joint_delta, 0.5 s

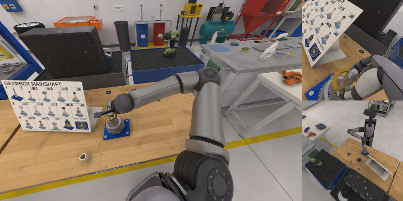R joints 120 53 65 130 -119 -57 106, 467 -40 154, 8 39 -92, 99 -17 1, 34, tips 13 7 105, 13 69 105, 5 38 53, -9 35 47. Torso joints 768. Base. Head -35 48. Camera 115 -47 579, 55 -38 -74, -58 -82 0

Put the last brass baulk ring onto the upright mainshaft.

R424496476503386517553485t501520498i502480497m500499501r500500500 E501500
